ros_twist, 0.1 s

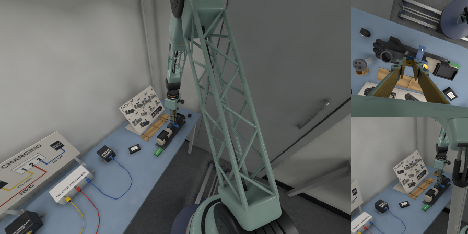R 756 29 142, 0 0 -100, -81 58 0, 24. Base. Head -14 44. Camera 60 189 857, 70 -18 -69, -25 -97 0

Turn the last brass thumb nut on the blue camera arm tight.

twist: {linear: {x: 0.000, y: 0.000, z: -0.005}, angular: {x: 0.00, y: 0.00, z: -1.55}}
gripper: {position: 0.015}
cmd_vel: {linear: {x: 0.000, y: 0.000}, angular: {z: 0.00}}
head: {pan: 0.00, tilt: 0.00}
